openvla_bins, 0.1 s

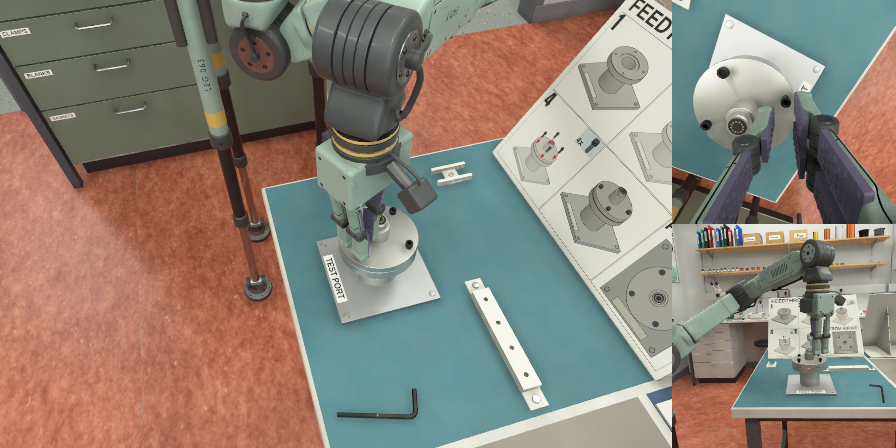R 30 11 581, 2 62 78, -75 53 -40, 16. Base. Camera 591, -2 -63 -78

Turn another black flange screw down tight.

128 132 132 128 126 126 34 128 128 128
